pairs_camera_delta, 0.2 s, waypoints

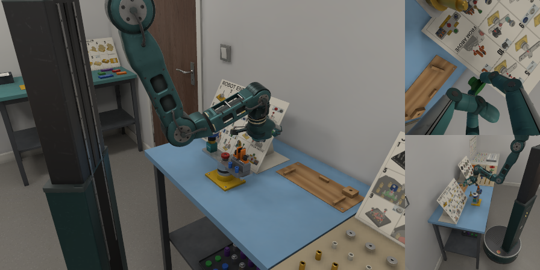R 243 1 1150, 44 25 86, 37 -93 8, 33, tips 0 30 107, 21 12 155, -19 11 154. Base. Camera 1529, -2 -90 -44

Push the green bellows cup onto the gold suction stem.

position x=-26 y=+1 z=+0 rotation rx=+0.0 ry=+2.7 rz=+1.3 grip=-15 thumb thumb_x=+0 thumb_y=+0 thumb_z=+0 index index_x=-10 index_y=-6 index_z=-4 middle middle_x=+12 middle_y=-6 middle_z=-5 | base forward=+0 left=+0 turn_left=+0.0
